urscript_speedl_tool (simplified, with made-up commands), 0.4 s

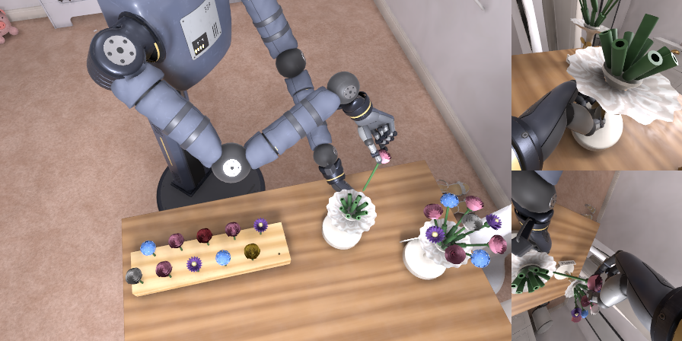R 315 793 503, 37 54 -76, 58 50 64, 19, tips 15 23 124, 15 70 125, 7 45 62, -10 43 56, -22 42 51. L 261 1053 418, -20 64 -74, -96 0 26, 9, tips 14 -29 124, 16 -61 125, 7 -45 63, -10 -43 56, -22 -42 51. Base. Camera 1095, -1 86 50, 100 1 0

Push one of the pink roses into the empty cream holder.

right: speedl(in_tool([0.003, 0.000, 0.003, 0.00, 0.00, 0.00]), a=5)
right: rq_move(243)
right: set_thumb([0.000, 0.000, 0.000])
right: set_index([0.000, 0.000, 0.000])
right: set_middle([0.000, 0.000, 0.000])
right: set_ring([0.000, 0.000, 0.000])
right: set_little([0.000, 0.000, 0.000])
left: speedl(in_tool([0.000, 0.000, 0.000, 0.00, 0.00, 0.00]), a=5)
left: rq_move(255)
left: set_thumb([0.000, 0.000, 0.000])
left: set_index([0.000, 0.000, 0.000])
left: set_middle([0.000, 0.000, 0.000])
left: set_ring([0.000, 0.000, 0.000])
left: set_little([0.000, 0.000, 0.000])
set_base([0.000, 0.000, 0.000])
